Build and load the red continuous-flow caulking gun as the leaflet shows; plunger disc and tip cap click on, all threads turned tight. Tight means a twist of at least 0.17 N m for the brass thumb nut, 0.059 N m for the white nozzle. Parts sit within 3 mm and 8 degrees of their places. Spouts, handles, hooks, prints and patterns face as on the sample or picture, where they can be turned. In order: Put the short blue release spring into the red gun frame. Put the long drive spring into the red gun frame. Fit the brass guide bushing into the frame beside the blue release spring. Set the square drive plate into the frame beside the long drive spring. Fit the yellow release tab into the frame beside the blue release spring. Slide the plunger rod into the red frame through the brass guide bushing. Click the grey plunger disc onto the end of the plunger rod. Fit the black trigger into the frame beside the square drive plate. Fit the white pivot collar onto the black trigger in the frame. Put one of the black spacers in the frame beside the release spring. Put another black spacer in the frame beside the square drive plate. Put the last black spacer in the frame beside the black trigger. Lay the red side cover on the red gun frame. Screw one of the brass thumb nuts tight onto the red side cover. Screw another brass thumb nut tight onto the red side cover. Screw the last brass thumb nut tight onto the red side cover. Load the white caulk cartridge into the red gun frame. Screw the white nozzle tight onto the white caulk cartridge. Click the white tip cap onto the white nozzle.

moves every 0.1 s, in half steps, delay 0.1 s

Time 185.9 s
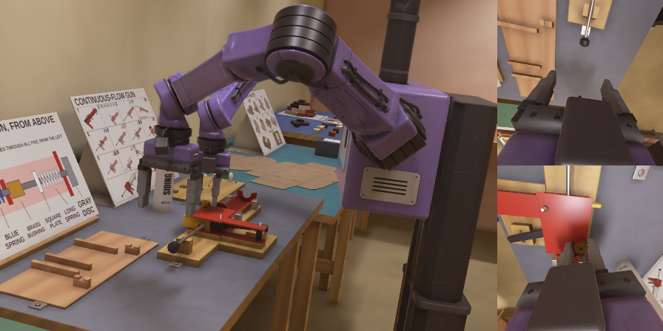C512 R490606620501600500400501493029e526511683 L473589545501600501596500470087e521503483

R500500500497366500500
R500500500498364501500e499542521
R499500498498364501500
R499500498498364501500
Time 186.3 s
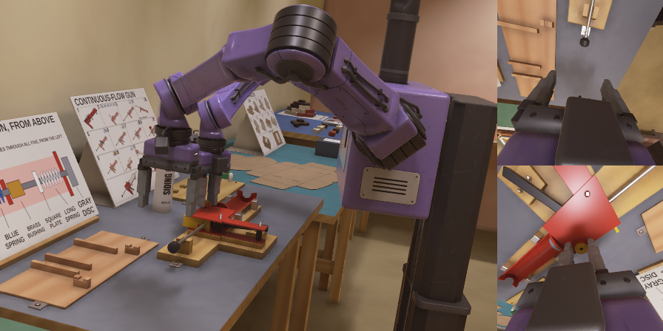C512 R490606620501600500436501423029e526518688 L473589545501600501596500470087e521503483

R499500498498366501500e500536513
R500500500498366501500
R500500500498366501500e500538510
R500500500500364500500
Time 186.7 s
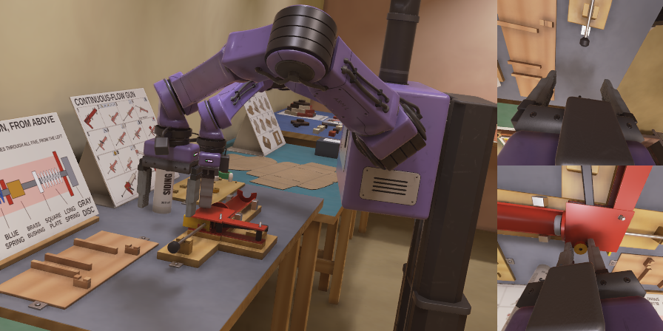C512 R489606620500600500510500401029e526525690 L473589545501600501596500470087e521503483

R502502499500364500500e500540510
R499500498500364500500
R499500498498366501500e502546509
R500500500498372501500
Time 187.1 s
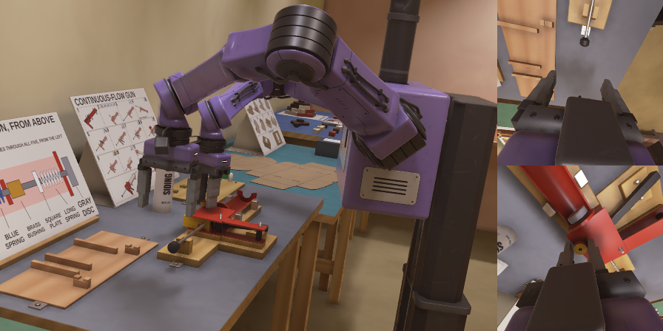C512 R489606619500600500579500438029e526531692 L473589545501600501596500470087e521503483

R500502500500410500500
R500500500500452500500
hold
R500500500500498500490
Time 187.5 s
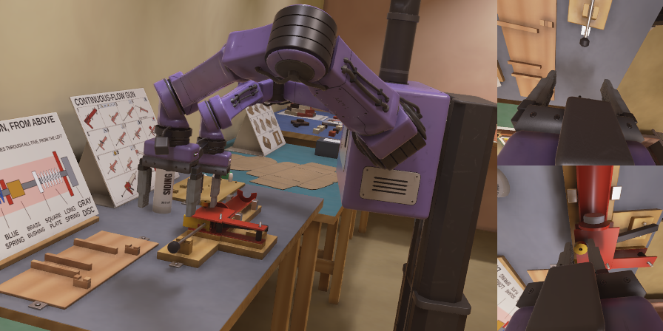C512 R489606619500600500599500483029e526535693 L473589545501600501596500470087e521503483

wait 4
R500500500500500500496
hold
hold
R500500500500544500500e500498500
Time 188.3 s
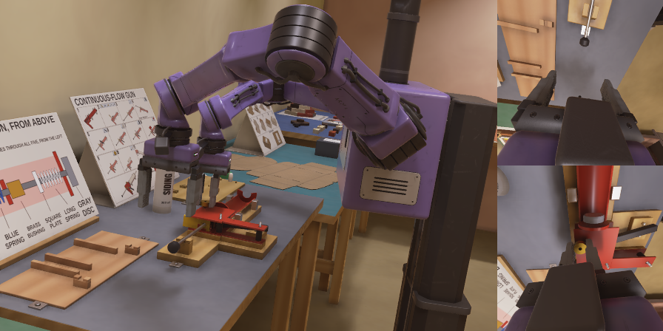C512 R489606619500600500599500484023e526535693 L473589545501600501596500470087e521503483

R500500500500588500500
R500500500500624500500
R500500500500634500500e499470496
R500500500500636500500
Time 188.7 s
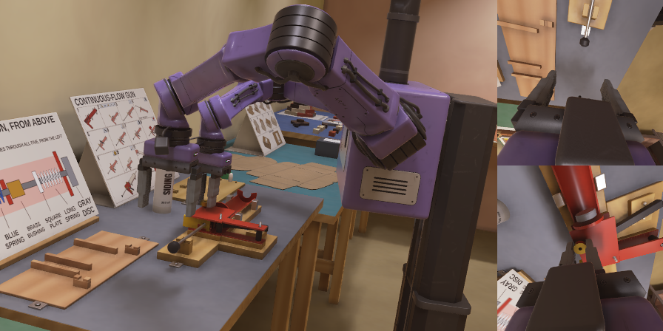C512 R489606619500600500585500447023e526533692 L473589545501600501596500470087e521503483

R500500500500636500500e498470491
R500500500500634500500
R500500500500634500500e499472493
R500500500502634499500
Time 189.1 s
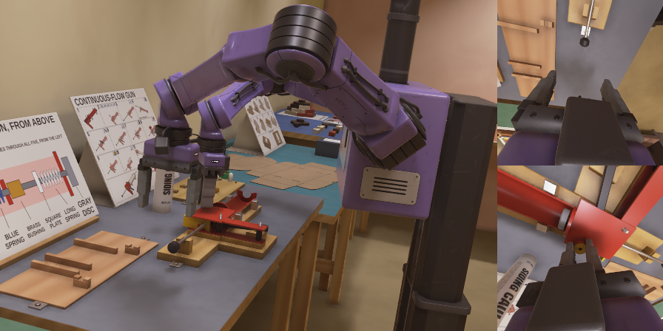C512 R489606619500600500521500402023e526528691 L473589545501600501596500470087e521503483

R500500500502636499500
R502500499500636500500e500466487
R502500499500636500500
R502500499500636500500
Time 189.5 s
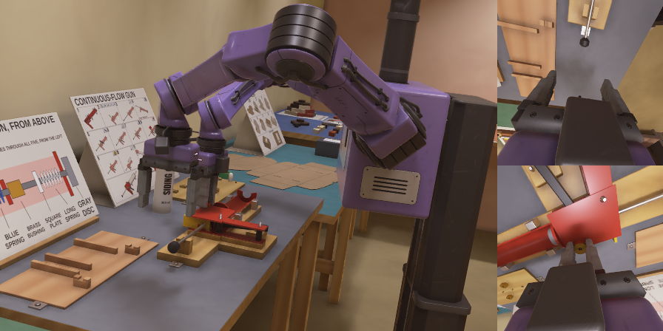C512 R489606619500600500444500417023e526522689 L473589545501600501596500470087e521503483

R500500500502636499500e499462480 L500500500
R500500500502636499500
R500500500500634500500e499466477
R499500498500634500500
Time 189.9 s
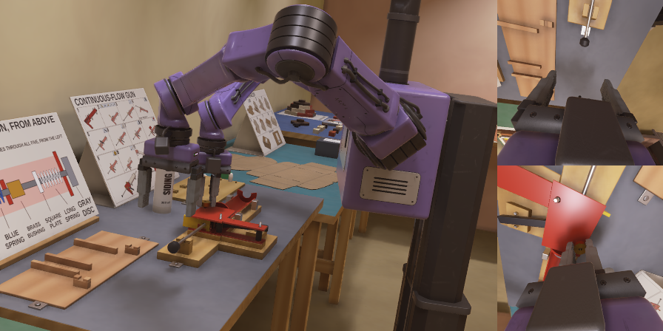C512 R489606619500600500402500483023e526515686 L473589545501600501596500470087e521503483

R499500498500634500500e501462473
R499500498500636500500
R499500498500636500500
R499500498500636500500e505454462
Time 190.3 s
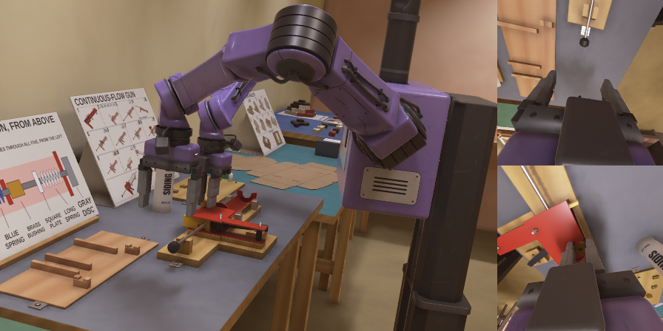C512 R489606619500600500419500558023e526508682 L473589545501600501596500470087e521503483

R499500498500636500500
R499500498500636500500e505458456
R500500500500634500500
R500500500500634500500e509458448
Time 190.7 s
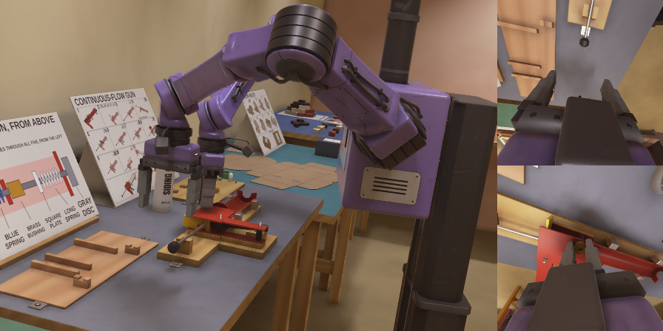C512 R489606619500600500486500599023e527500674 L473589545501600501596500470087e521503483

R500500500502634499500
R500500500502636499500e511460439
R500500500502636499500
R500500500501636502500e515466433
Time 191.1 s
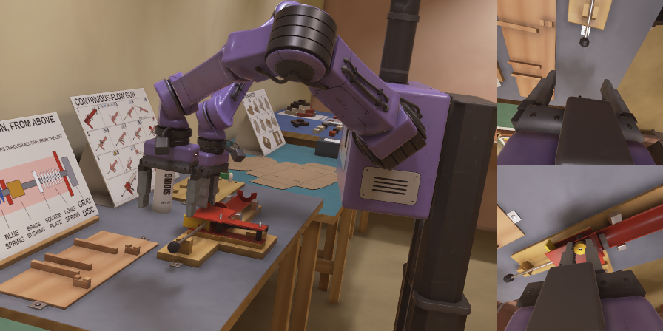C512 R489606619500600500561500579023e529493665 L473589545501600501596500470087e521503483

R500500500501634502500
R500500500501634502500
R500500500502634499500
R500500500502634499500e523476406
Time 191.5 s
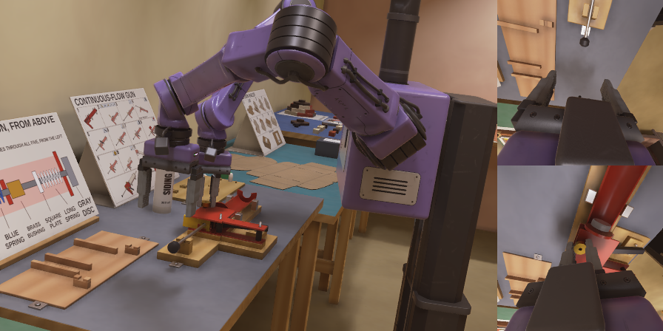C512 R489606619500600500599500511023e532487654 L473589545501600501596500470087e521503483

R500500500500628500500
R500500500501590502500
hold
R500500500501514502500
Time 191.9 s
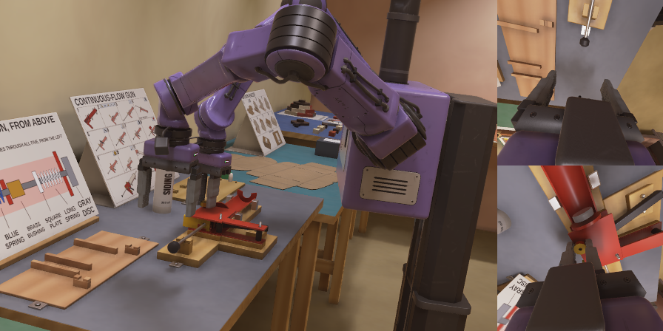C512 R489606619500600499581499441023e535484640 L473589545501600501596500470087e521503483

hold
hold
R500500500500500500510
R500500500500500500506
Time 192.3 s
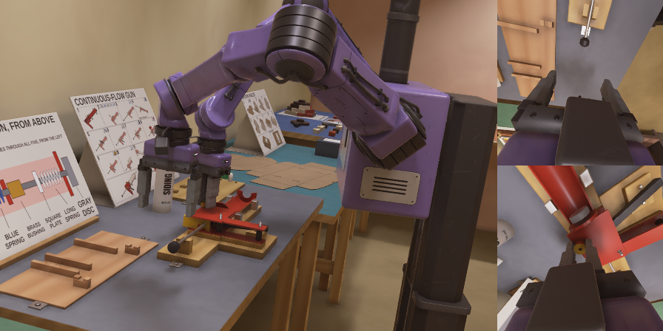C512 R489606619500600500577500436023e535484639 L473589545501600501596500470087e521503483

R500500500500492500500
R500500500500454500500
R500500500500412500500
R500500500500380500500
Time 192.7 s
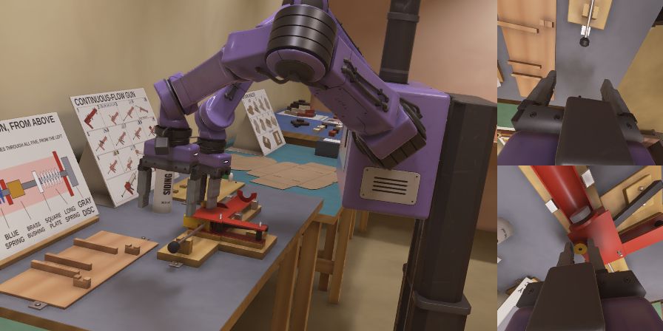C512 R489606619500600500581500442029e535484639 L473589545501600501596500470087e521503483

R500500500500368500500
R498500501500366500500e484516565
R500500500500366500500
R500500500500366500500e482526572
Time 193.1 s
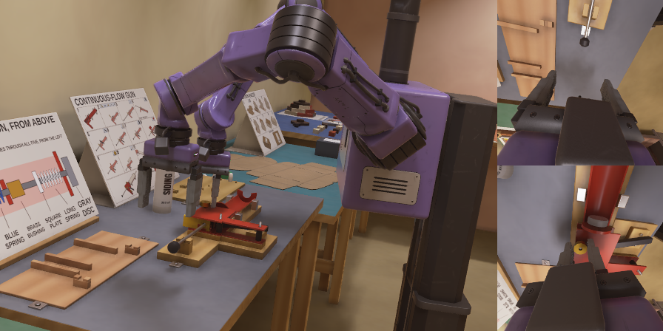C512 R489606619500600500599500511029e533485648 L473589545501600501596500470087e521503483

R500500500500366500500
R500500500500366500500
R500500500500366500500e485538567
R500500500500364500500
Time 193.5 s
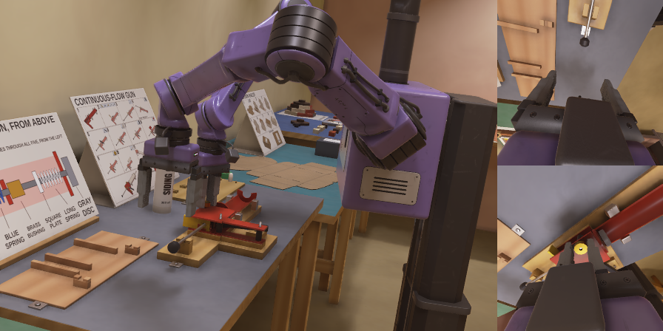C512 R489606619500600500561500579029e530490660 L473589545501600501596500470087e521503483

R500500500500366500500
R500500500500366500500e489546561
R500500500500366500500
R500500500500366500500
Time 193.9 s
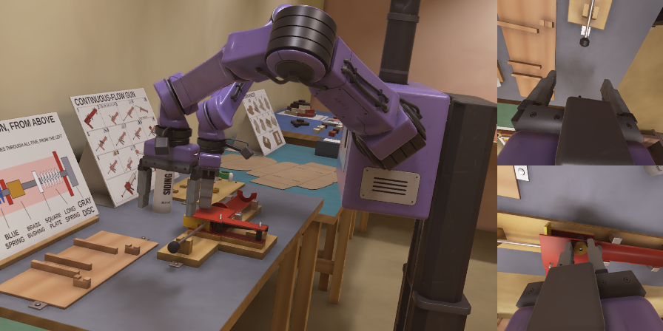C512 R489606619500600500486500599029e528497670 L473589545501600501596500470087e521503483

R500500500500366500500e494548546
R500500500499366498500
R500500500499364498500
R500500503500364500500e497544534
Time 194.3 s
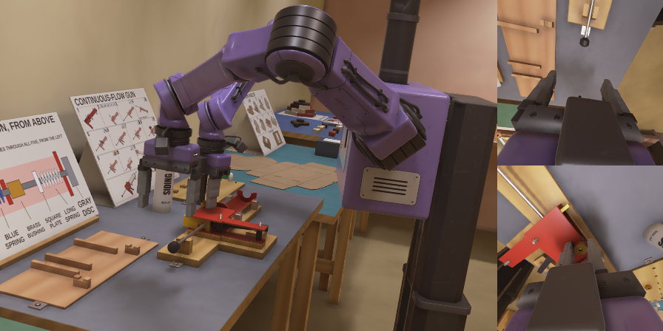C512 R489606619500600500425500567029e526506679 L473589545501600501596500470087e521503483

R500500500500364500500
R500500500500366500500e497544528
R500500500500366500500
R500500500498366501500e499544524
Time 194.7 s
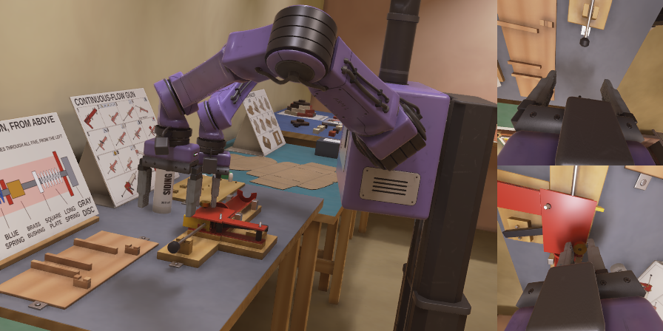C512 R489606619500600500402500483029e526513684 L473589545501600501596500470087e521503483

R502500499498364501500
R502500499500364500500e499542521
R502500499500364500500
R500500500500366500500
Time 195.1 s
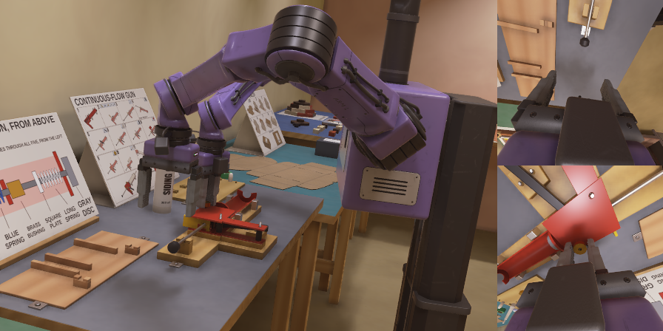C512 R489606619500600500444500417029e526520688 L473589545501600501596500470087e521503483

R500500500500366500500e502536514
R500500500500366500500
R500500500500364500500
R498500501500364500500e503536513
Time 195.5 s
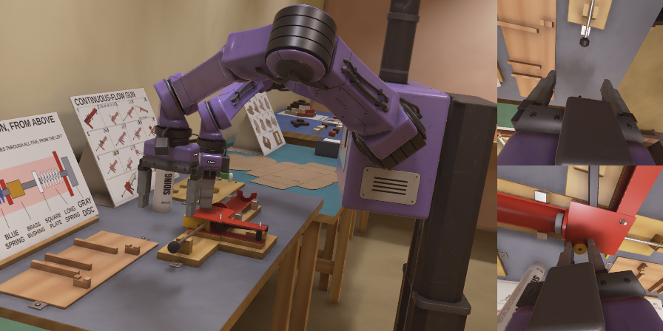C512 R489606619500600500520500402029e526526690 L473589545501600501596500470087e521503483

R500500500499364498500
R500500500499366498500
R500500500500374500500e502528506
R500500500498410501500
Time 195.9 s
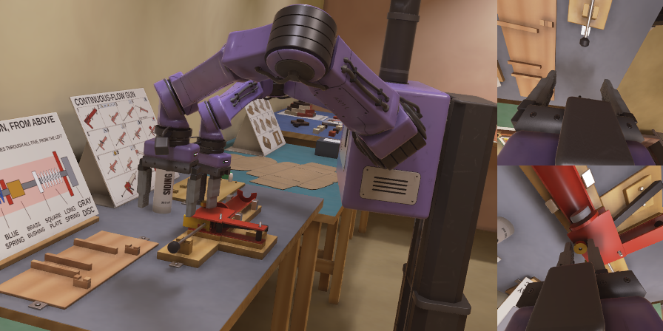C512 R489606619500600500584500446029e526531692 L473589545501600501596500470087e521503483

R502500499500452500500
hold
R500500500500496500490
hold
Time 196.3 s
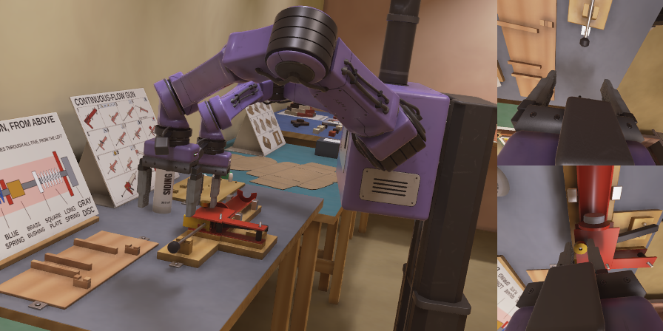C512 R489606619500600500599500484029e526534692 L473589545501600501596500470087e521504483

hold
hold
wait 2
R500500500500546500500
R500500500500590500500e498480494
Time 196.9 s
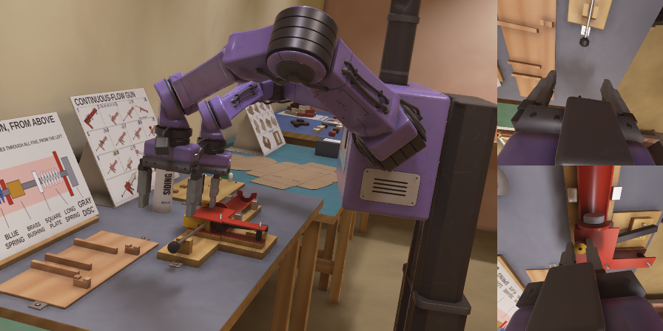C512 R489606619500600500599500484024e526534692 L473589545501600501596500470087e521504483

R500500500500624500500
R500500500500634500500e499476496
R500500500500634500500
R500500500500636500500
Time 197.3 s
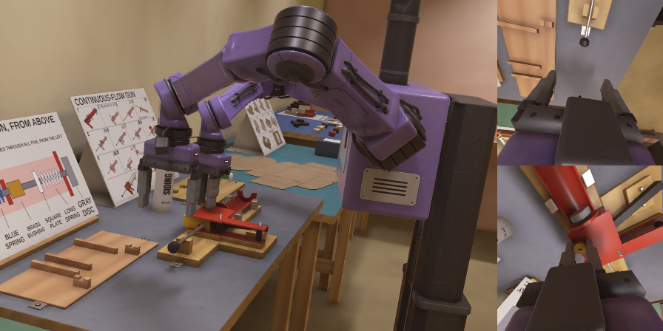C512 R489606619500600500572500431024e526530692 L473589545501600501596500470087e521503483

R500500500500636500500e498466488
R500500500500636500500
R500500500500634500500e500470490
R500500500502634499500
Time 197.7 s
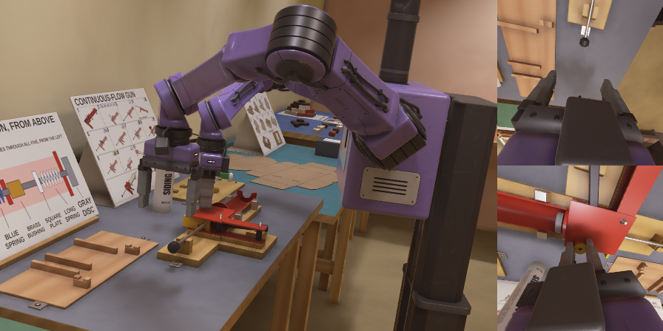C512 R489606619500600500501500400024e526525690 L473589545501600501596500470087e521503483

R502500499502636499500
R502500499502636499500e499462480
R502500499500636500500
R502500499500634500500e501464479
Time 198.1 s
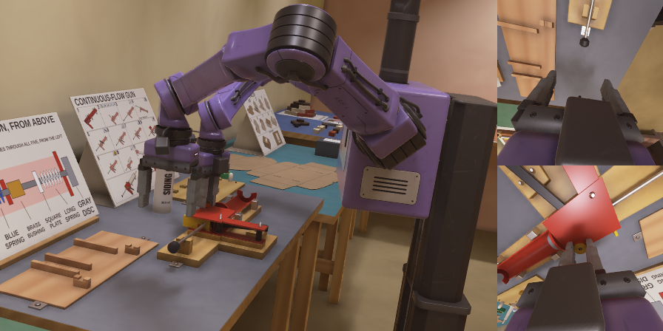C512 R489606619500600500429500430024e526518687 L473589545501600501596500470087e521503483

R500500497500634500500
R500500497500636500500e501460473
R500500497500636500500
R499500498500636500500e503460469
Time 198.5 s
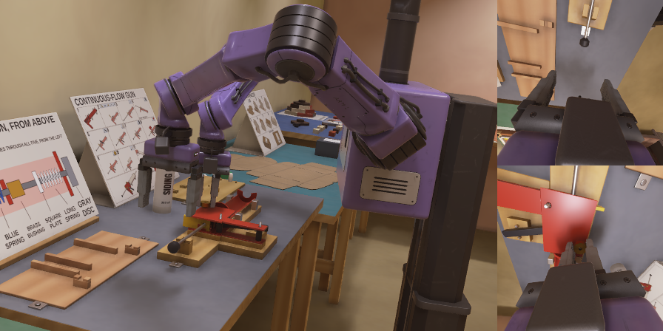C512 R489606620500600500400500502024e526511683 L473589545501600501596500470087e521503483

R499500498500634500500
R499500498500634500500e504458461
R499500498500636500500
R499500498500636500500e506456454
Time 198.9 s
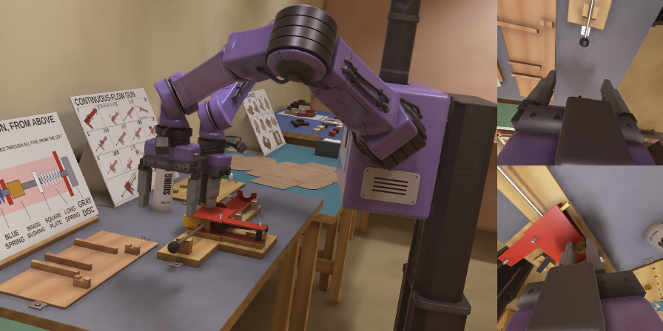C512 R490606619500600500432500573024e527504678 L473589545501600501596500470087e521503483

R499500498500636500500
R499500498500634500500
R497500500500634500500e510458440
R497500500502634499500
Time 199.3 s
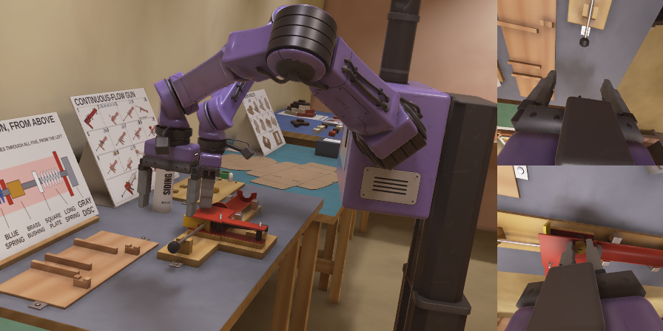C512 R490606619500600499505501600024e528496669 L473589545501600501596500470087e521503483

R497500500502636499500e513466437
R497500500503636500500
R498500501501636502500
R498500501501634502500e516474432
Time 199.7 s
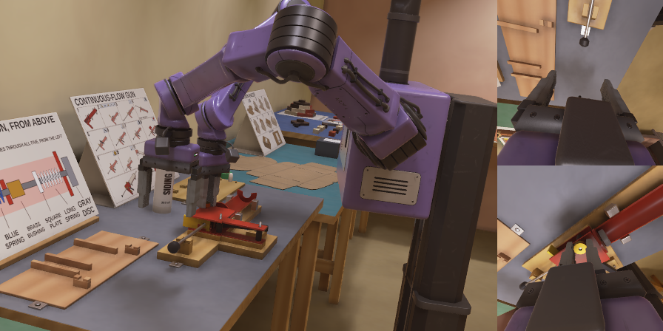C512 R490606619501600500576500565024e530489658 L473589545501600501596500470087e521503483

R498500501501634502500
R498500501503634500500
R498500501500634500500e516486432
R500500500500628500500
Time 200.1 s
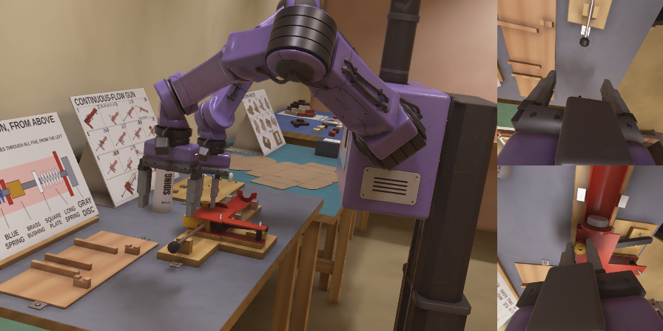C512 R489606619500600500600500491024e533485647 L473589545501600501596500470087e521503483

R500500500501590502500
R500500500503548500500
hold
hold
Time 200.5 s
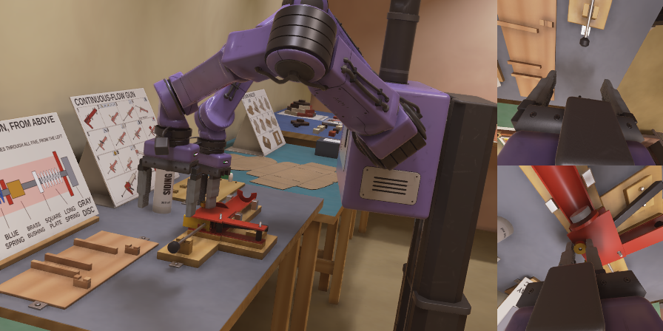C512 R489606619500600500578500437024e535484638 L473589545501600501596500470087e521503483

hold
R500500500500498500510
R500500500500498500505
hold
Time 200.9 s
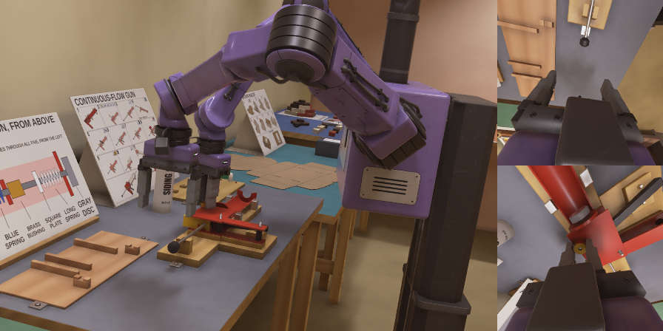C512 R489606619500600500577500436024e535484637 L473589545501600501596500470087e521503483

hold
R500500500500494500500
R501500502500456500500e493504529
R501500502500414500500
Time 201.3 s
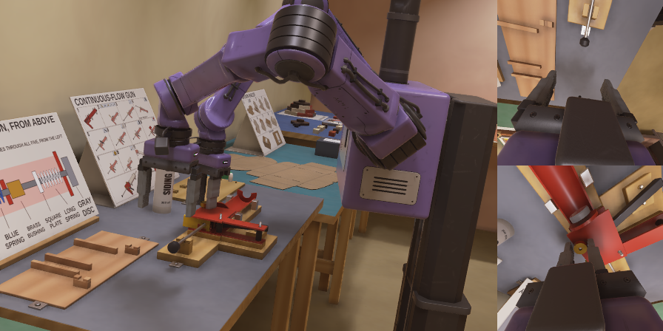C512 R489606619500600500578500437029e535484638 L473589545501600501596500470087e521503483

R501500502500380500500
R500500500500368500500
R500500500500366500500e482518569
R500500500499366498500
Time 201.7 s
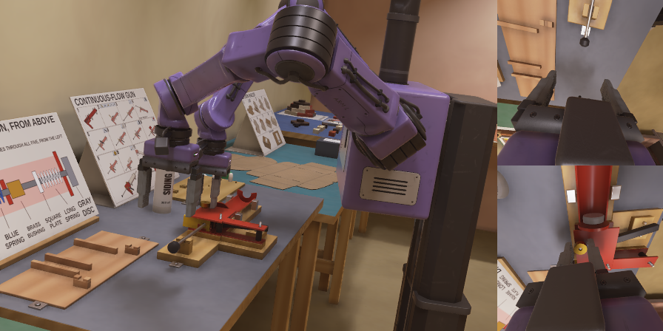C512 R489606619500600500600500491029e533485646 L473589545501600501596500470087e521503483

R500500500499366498500
R498500501500366500500e482530569
R500500500498366501500
R500500500498366501500
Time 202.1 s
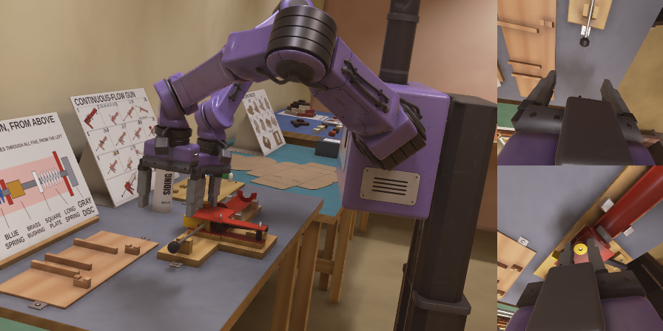C512 R489606619500600500576500565029e530489658 L473589545501600501596500470087e521503483

R500500500500366500500e487542563
R500500500500364500500
R500500500500364500500e489548559
R500500500500366500500
